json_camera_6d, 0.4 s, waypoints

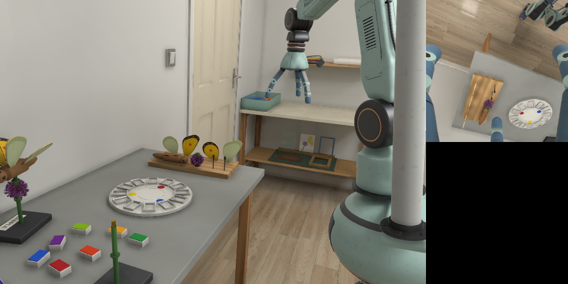R 274 -162 1234, -4 96 29, -51 23 -83, 142, tips 0 -82 147, 71 41 147, -71 41 147. Base. Camera 1299, 4 -96 -29
{"arm": {"position": [0.274, -0.162, 1.234], "rotation": [0.860, 0.177, -0.480, -0.510, 0.228, -0.830], "gripper": 0.142, "thumb": [0.000, -0.082, 0.147], "index": [0.071, 0.041, 0.147], "middle": [-0.071, 0.041, 0.147]}, "base": [0.000, 0.000, 0.000]}

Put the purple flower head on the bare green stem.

{"arm": {"position": [0.274, -0.162, 1.234], "rotation": [0.860, 0.176, -0.480, -0.510, 0.228, -0.830], "gripper": 0.142, "thumb": [0.000, -0.082, 0.147], "index": [0.071, 0.041, 0.147], "middle": [-0.071, 0.041, 0.147]}, "base": [0.092, 0.039, 0.001]}
